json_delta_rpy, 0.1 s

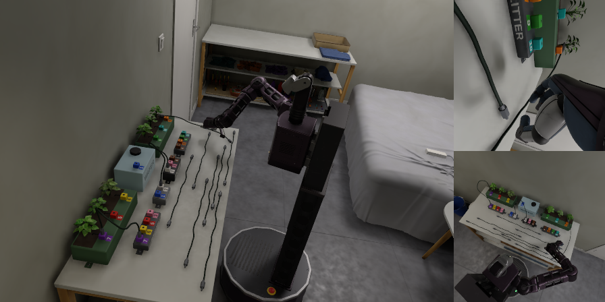R 540 -245 53, 18 -67 -72, 96 27 0, 14, tips 14 21 90, 14 58 91, 5 37 63, -8 33 55, -18 33 50. Base. Camera -76 1330 1075, 25 -79 -57, -92 -37 12

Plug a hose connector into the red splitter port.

{"arm": {"position": {"x": 0.4, "y": -2.0, "z": -10.8}, "grip": 0.18}}
